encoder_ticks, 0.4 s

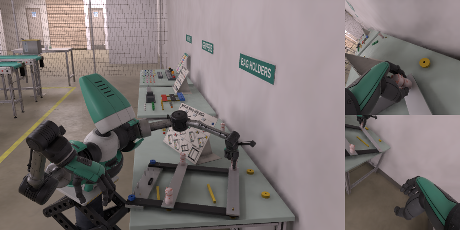R joints 128 66 -51 55 90 -116 -36, 475 -522 356, 0 1 -100, 83 56 1, 45, tips 15 17 124, 21 76 125, 4 76 125, -13 77 122, -28 79 109. L joints 120 40 -112 62 73 -103 119, 637 418 63, 0 0 -100, 22 -97 0, 23, tips 16 -29 123, 24 -66 124, 6 -66 124, -10 -40 61, -21 -40 56. Torso joints 132. Base. Camera 984 -1095 821, -41 86 -30, 90 43 0
3509,2802,1467,2675,3073,729,1635,45,15,17,124,21,76,125,4,76,125,-13,77,122,-28,79,109,3417,2508,778,2749,2882,872,3405,23,16,-29,123,24,-66,124,6,-66,124,-10,-40,61,-21,-40,56,132,0,0,2048

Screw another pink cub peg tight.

3503,2804,1467,2680,3076,733,1636,45,15,17,124,21,77,125,4,76,125,-13,76,122,-28,79,109,3464,2674,768,2992,2781,1069,3127,8,18,-54,115,22,-53,122,5,-54,120,-10,-41,57,-21,-41,52,133,0,0,2048
